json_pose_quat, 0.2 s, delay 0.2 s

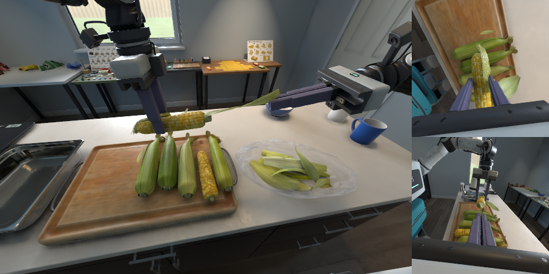R 415 -236 292, 22 94 -27, 97 -23 0, 2. L 480 32 229, -2 -9 -100, 97 -22 0, 41. Base. Head -12 41. Camera 153 -17 451, 74 -16 -66, -21 -98 0
{"right": {"position": [0.415, -0.236, 0.292], "rotation": [0.374, -0.624, -0.496, -0.473], "gripper": 0.002}, "left": {"position": [0.480, 0.032, 0.229], "rotation": [0.029, 0.782, 0.622, -0.036], "gripper": 0.041}, "base": [0.000, 0.000, 0.000], "head": [-0.208, 0.716]}

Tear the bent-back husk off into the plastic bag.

{"right": {"position": [0.410, -0.284, 0.270], "rotation": [0.333, -0.669, -0.500, -0.437], "gripper": 0.005}, "left": {"position": [0.481, 0.035, 0.229], "rotation": [0.026, 0.781, 0.623, -0.033], "gripper": 0.031}, "head": [-0.210, 0.716]}
